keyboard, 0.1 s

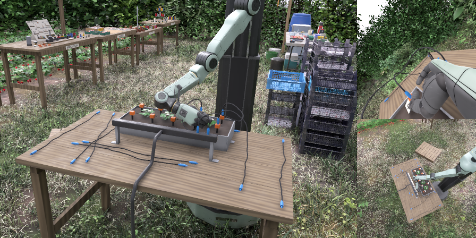R 175 586 1449, 88 37 31, 31 6 -95, 10, tips 22 36 129, 24 77 131, 8 52 90, -13 48 80. Base. Camera 1507, 1 38 93, 100 -3 0

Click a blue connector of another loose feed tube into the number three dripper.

> r3
